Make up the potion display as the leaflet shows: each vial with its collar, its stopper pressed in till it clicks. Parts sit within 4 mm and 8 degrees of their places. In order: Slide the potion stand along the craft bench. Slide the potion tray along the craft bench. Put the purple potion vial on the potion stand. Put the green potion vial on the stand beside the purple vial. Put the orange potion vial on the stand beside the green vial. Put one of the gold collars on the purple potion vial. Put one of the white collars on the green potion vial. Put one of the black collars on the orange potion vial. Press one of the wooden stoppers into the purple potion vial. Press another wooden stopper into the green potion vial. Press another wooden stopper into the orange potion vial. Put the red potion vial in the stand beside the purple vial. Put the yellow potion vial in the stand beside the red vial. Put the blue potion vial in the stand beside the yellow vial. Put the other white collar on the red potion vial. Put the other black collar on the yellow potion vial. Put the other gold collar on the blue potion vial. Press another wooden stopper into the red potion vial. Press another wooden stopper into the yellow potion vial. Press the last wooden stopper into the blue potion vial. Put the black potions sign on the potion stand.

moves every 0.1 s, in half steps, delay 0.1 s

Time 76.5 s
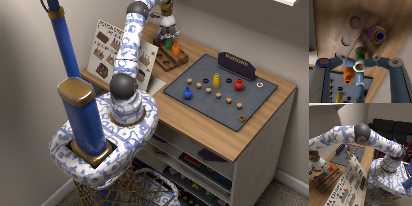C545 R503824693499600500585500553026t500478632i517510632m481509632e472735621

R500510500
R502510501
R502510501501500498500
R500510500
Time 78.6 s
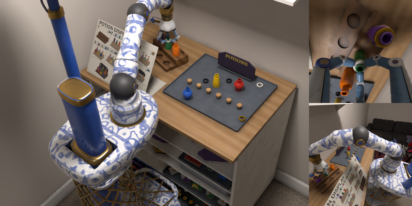C545 R503831693500600500585500553026t500478631i518509632m482510632e472738623

Rt500499500i500500501m501500500
R500496500i501500500m499501500
Rt500499500i501501500m498501500
R501496498t500498500i502501500m498501500
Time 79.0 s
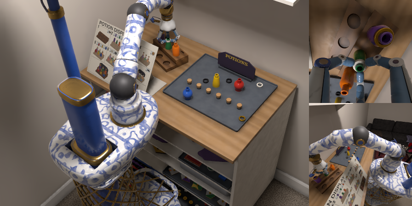C545 R503831693500600500585500553029t500477632i519510633m481511632e472738623

R501494498t500497500i503502500m497501500
R498486499t500495500i505503500m496502500
R501474496t500497501i504503500m497502500
R516462477500494500500m498502500
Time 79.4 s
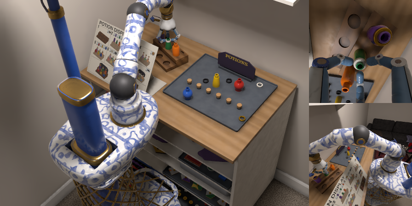C545 R503829693500600500585500553036t500473632i522512632m477512632e472737622

R536456457498486499500
R551464435498478499500
R559478424499474502500
R563490417499472502500
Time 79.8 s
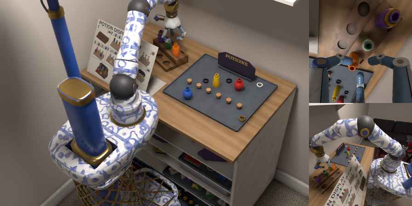C545 R511821682501600500578499563040t500472633i524513633m476514633e474728616

R565494416498470499500
R565498416498470499500
R563500417498472499500
R566504417497472500500
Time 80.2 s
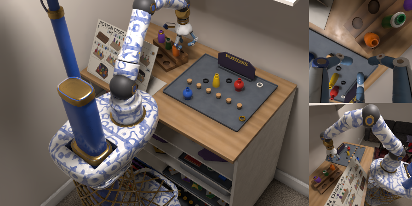C545 R525820664500600501562499579040t500472633i524513633m476514633e481719606

R563508417497472500500
R565518419498472499500
R562528419498472499500
R556542427498474499500
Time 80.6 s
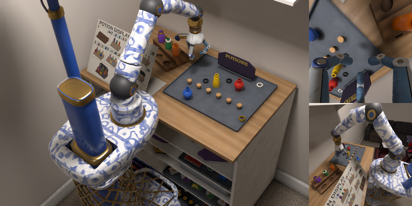C545 R539823647500600500544500590040t500472633i524513633m476514633e489715598

R552558434498478499500
R541576448498482499500
R531586463500486500500
R518578478
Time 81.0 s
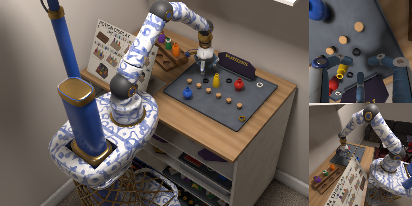C545 R548837634500600500529500596040t500472633i524513633m476514633e498719595

R509560491500498500500
R501534498
hold
hold
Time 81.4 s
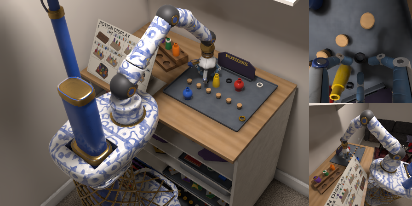C545 R550848632499600499527501596040t500472633i524513633m476514633e504726597

hold
R496512499501500498500t500502500
R491524499501498498500t500504499i497499499m503498499
R491530499t500502500i498500500m501499500
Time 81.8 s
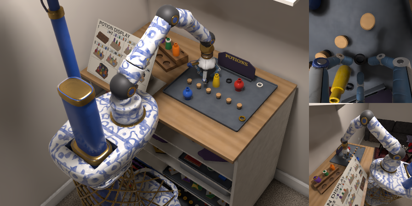C545 R549849631500600500527500596039t500473633i524513633m476514632e504726597

R498528499t500502499i497499499m503499499
R500518500t500499500i500500501m500500501
hold
hold
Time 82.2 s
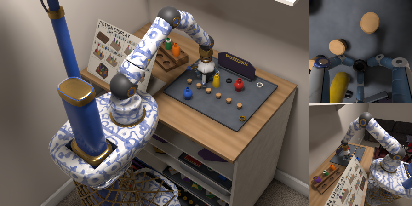C545 R549854631500600500526500596034t500475632i521513632m478512632e506729598

Rt500504501i497498501m504498501
hold
Ri496498500m504498500
Rt500503500i496498500m505498500
Rt500500499i498499499m502499499
Rt500502498i496497497m505497497
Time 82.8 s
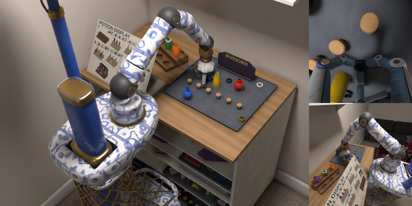C545 R548854631500600500526500596027t500478632i519511633m481511633e506729598

Rt500504497i493496495m507496495
Rt500504498i494496496
Ri494497497m506497497
hold
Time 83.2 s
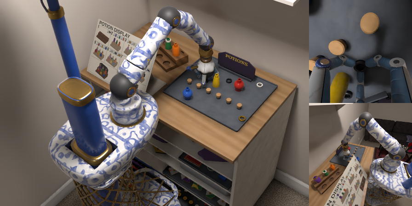C545 R548854631500600500526500596026t500479631i518510631m482510631e506729598

R500498500
R500494500
R500474500
R499442502500502500500t500502500i497498499m503498499
R494414505500504500500
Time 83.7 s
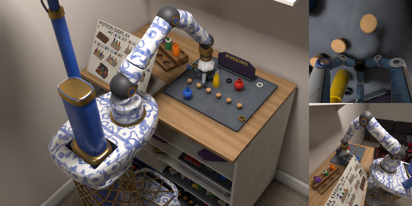C545 R548850631500600500527500596026t500479631i518510631m482510632e505727598

R486400512500506500500t500502499i496498498m504498498
R477400525500512500500t500503498i495497497m505497497
R467406540499520502500t500504498i494497497
R456422555499526502500t500504498m506497497
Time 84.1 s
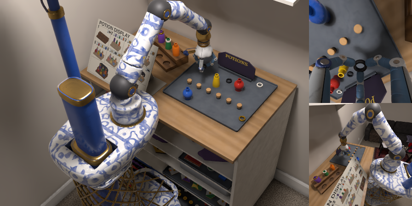C545 R545829636501600501533499594026t500478632i518510631m482510632e496717593

R445440567499532502500
R438462576499536502500e452500532
R437478578502536501500e458508539
R439492579502536501500
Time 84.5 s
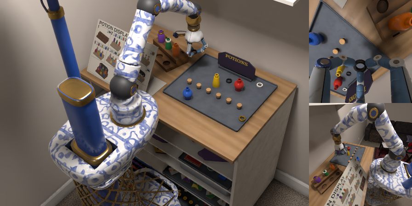C545 R534818650501600500555500583026t500478632i518510631m482510632e486714597

R437498578502538501500
R436502580502538501500
R436504580502536501500
R447510568500532500500
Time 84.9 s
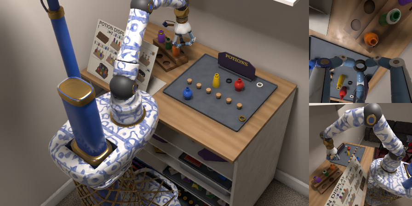C545 R520818667500600500576500565026t500478632i518510631m482510632e479718606

R461518548500524500500
R479518527502514501500
R492508511
Rt500502499i497497499m503498499
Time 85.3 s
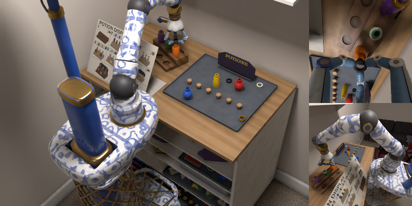C545 R513821677500600499585500553026t500478632i518510631m482510632e475723613

hold
R501500498
hold
hold
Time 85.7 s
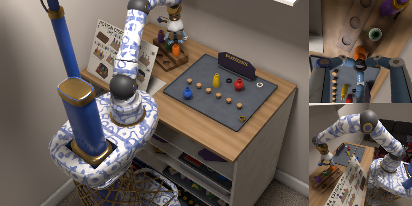C545 R513821677500600500585500553027t500478632i519510632m482510632e475723613

R501500498
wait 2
Rt500503498i496498497m503497497
R498500499
Ri495497497
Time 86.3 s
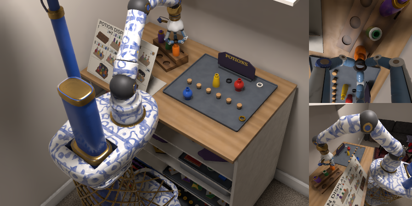C545 R513821677500600500585500553027t500478632i519510632m482510632e475723613

R500504500i496497498
R500508500
R499510502
R499510502
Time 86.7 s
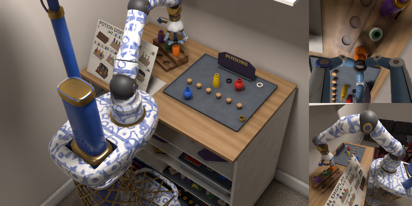C545 R513822676500600500585500553026t500478632i518510632m482509631e475724613

R499510502
R500510500
R500510500
R500510500
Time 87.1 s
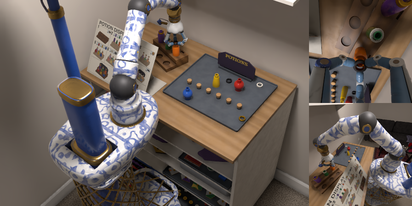C545 R513824677500600500585500553026t500478632i518510632m482509631e475725614

R500510500
R500510500
R500510500
R500510500
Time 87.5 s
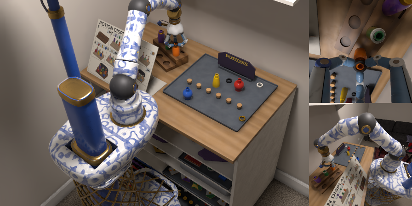C545 R513827677500600500585500553026t500478632i518510632m482509631e475726614

R500510500
R500510500
hold
R500500500t500504498i495497497m504498499
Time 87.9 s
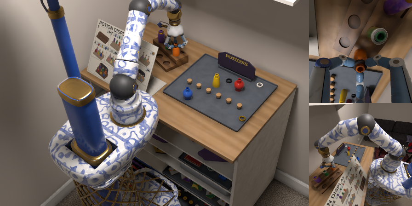C545 R513829677500600500585500553026t500478631i518510632m482509631e476727615

Ri495496497m505498499
hold
hold
R500500500
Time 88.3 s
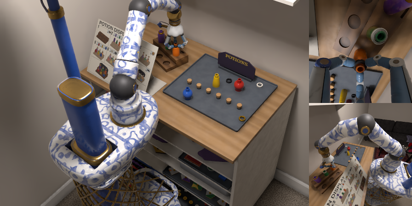C545 R513829677500600500585500553026t500478631i518510631m482509632e476727615

hold
Ri495497497m504498498
Rt500502499i498499499m502499499
R500498500t500499500i500500501m499500500
Ri501500500
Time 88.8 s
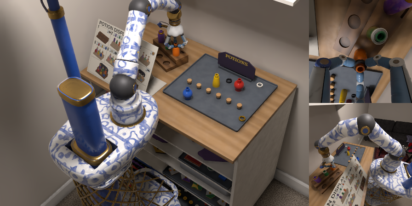C545 R513829677500600500585500553026t500478631i519510631m482509632e476726615

R500496500t500498500i501501500m499501500
Rt500498500i502501499m498501500
R500496500t500498500
R500488500
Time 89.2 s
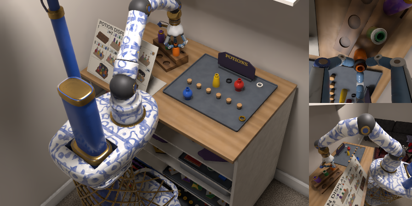C545 R513828677500600500585500553030t500476632i520511632m481510632e476726615

R500476497500498500500i501501500m498502500
R507470473500494500500t500499501i501501501
R519468442500488500500i501502501
R529476415500482500500
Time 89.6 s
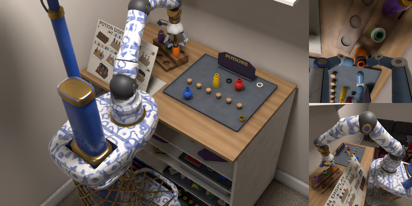C545 R513824675500600500584500554034t500474632i521512632m478512632e475723612

R532490400499478502500
R532500396497478500500
R534504394498478499500
R533518398498478499500
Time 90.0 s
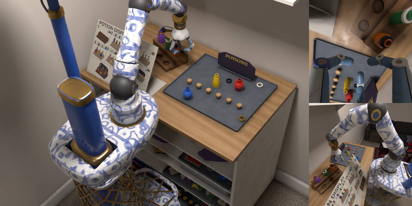C545 R520821655500600501575500566036t500474632i522513632m478512632e478712600

R532536403497480500500
R528560419497484500500
R520582438499486502500
R512584462
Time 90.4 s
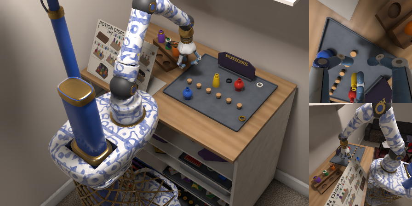C545 R526828635500600500564500577036t500474632i522513632m478512632e483709593

R507570483500496500500
R503544492
hold
hold
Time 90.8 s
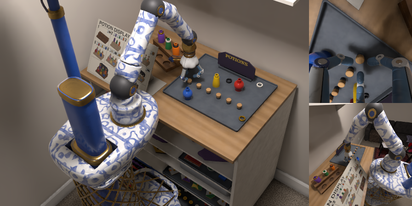C545 R527843629499600500561501579036t500474632i522513632m478512632e490715596

hold
hold
hold
R499500502
hold
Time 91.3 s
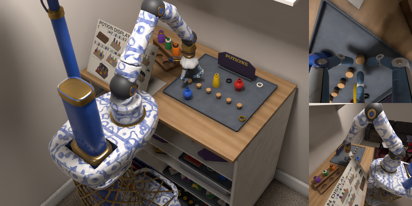C545 R527843629499600500561500579036t500474632i522513632m478512632e490715596

hold
hold
R502512501498502499500
R502528501500502497500
R502532501
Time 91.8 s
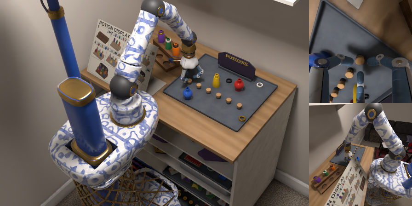C545 R527844629500600500561501579036t500474632i522513632m478512632e490716597

R501528498
R500516500
R500506500
hold
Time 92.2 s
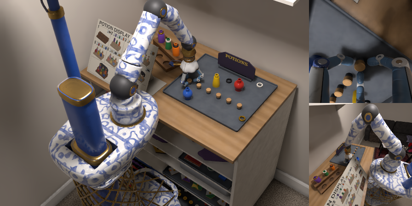C545 R528850629500600500562500579036t500474632i522513632m478512632e492719600

hold
Rt500506500i496497500m504498500
hold
Rt500505500
Rt500503500i496498500m504498500
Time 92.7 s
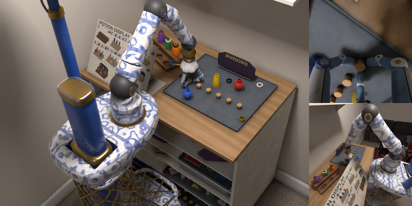C545 R528850629501600500562500579029t500478633i520511632m480511632e492719600

Rt500498500i496498500m504498500
Ri496498500
Ri496498500m500500501
Rt500504499i496498498m503498498
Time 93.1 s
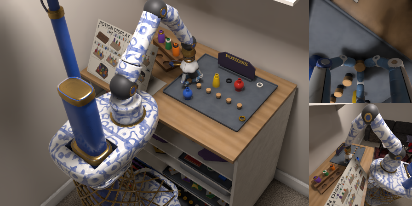C545 R528850629501600500562500579024t500478633i516509633m484509632e492719600

Rt500510495i490494492m511494492
Rt500515491i484491486m517490486
Rt500513492i485491488m515491488
Rt500509495i489493492m512493492
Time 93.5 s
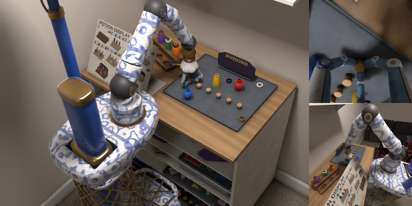C545 R528850629501600500562500579020t500480632i514508631m485509631e492719600

R500498500
R500496500
R496486502
R491468506500502500500
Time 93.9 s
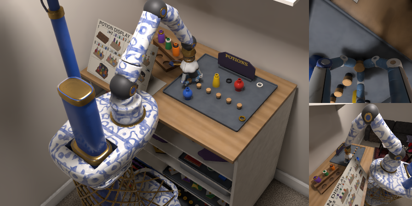C545 R528850629501600500562500579020t500480632i514508631m485509631e492719599

R472458522500504500500
R446462542502506501500i488494492
R427470558502508501500
R422472562502510501500
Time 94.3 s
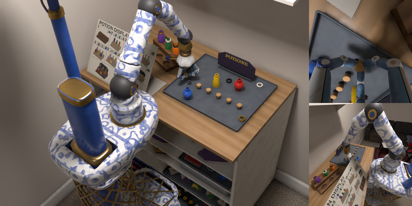C545 R522842634501600501564499577020t500480632i514508631m485509631e486714599

R421470567502512501500t500510494i488493491
R425468572502512501500t500511493i486492489m514492490
R431470576502510501500t500513492i484491487m516491488
R441470580502510501500i483491487m517490488
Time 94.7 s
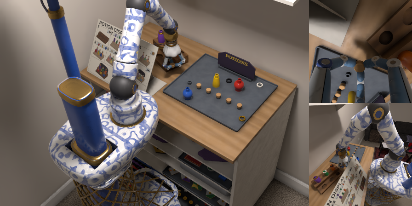C545 R505836649501600501570499571020t500480632i514508631m485509631e474712602

R450468587502512501500
R460468592502512501500m517490487
R470468594502510501500t500512493i485491489m515491489
R481468597503510500500t500513492i483491487m517490487
